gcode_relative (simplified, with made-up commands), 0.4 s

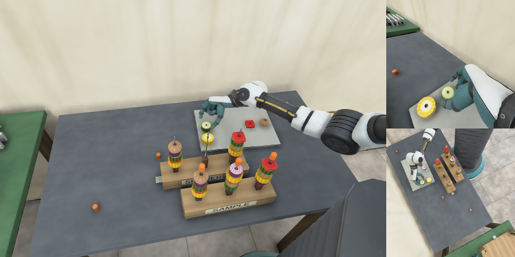R 579 -360 57, 18 49 -85, 94 -34 0, 34, tips 15 13 125, 15 80 125, 6 44 74, -10 40 66, -21 39 59. Base. Camera 327 265 791, 29 -58 -76, -87 -48 4

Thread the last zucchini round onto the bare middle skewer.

G91 G1 X-0.3 Y-0.2 Z-9.5 A-0.4 B-0.1 C-0.5 S33.7
